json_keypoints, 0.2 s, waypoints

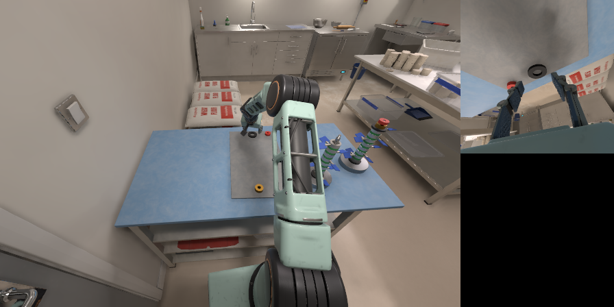R 777 -125 75, 52 -24 -82, 42 91 0, 68. Base. Camera 1 123 680, 70 -10 -71, -15 -99 0
{"arm": {"points": [714.6, -96.4, 172.7, 758.7, -165.5, 74.5, 795.9, -85.5, 74.6]}, "base": [0.0, 0.0, 0.000]}

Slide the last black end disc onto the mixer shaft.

{"arm": {"points": [722.8, -99.8, 160.1, 766.8, -168.8, 61.9, 804.1, -88.9, 62.0]}, "base": [0.2, 0.3, 0.000]}
